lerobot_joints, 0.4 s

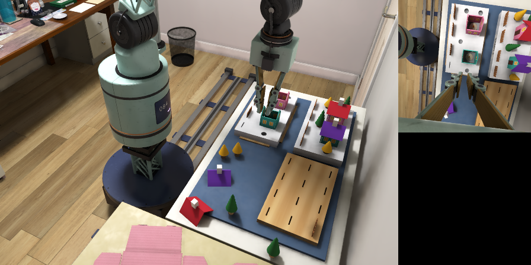R joints 11 22 124 1 34 -102, 602 -107 957, -1 1 -100, 100 1 -1, 16. Torso joints 51. Camera 808 -1013 1629, -33 68 -66, 90 44 0
{"j1.pos": 11.0, "j2.pos": 22.4, "j3.pos": 124.2, "j4.pos": 1.3, "j5.pos": 34.1, "j6.pos": -102.4, "grip.pos": 9, "t1.pos": 51.1}

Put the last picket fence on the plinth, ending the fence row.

{"j1.pos": 17.5, "j2.pos": 28.9, "j3.pos": 111.4, "j4.pos": -0.5, "j5.pos": 39.7, "j6.pos": -106.9, "grip.pos": 9, "t1.pos": 51.1}
